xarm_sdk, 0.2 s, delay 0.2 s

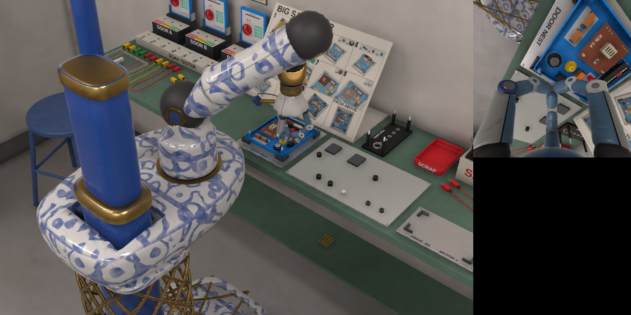R 386 -54 59, 1 -1 -100, 99 11 1, 6, tips 0 -10 133, 10 6 133, -10 5 132. Base. Camera -719 -900 1061, 57 54 -61, 68 -73 -2
arm.set_servo_cartesian([385.8, -54.2, 58.8, 179.7, 0.3, 96.4])
arm.set_gripper_position(35)
arm.move_thumb(0.0, -10.2, 132.7)
arm.move_index(9.9, 5.5, 132.8)
arm.move_middle(-9.8, 5.4, 132.5)
base.move(0.0, 0.0, 0.0)

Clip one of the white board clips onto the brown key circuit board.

arm.set_servo_cartesian([403.1, 8.5, 46.7, 179.9, 0.0, 100.1])
arm.set_gripper_position(0)
arm.move_thumb(0.0, -3.2, 127.7)
arm.move_index(-0.5, 0.0, 124.8)
arm.move_middle(-0.8, 0.4, 125.5)
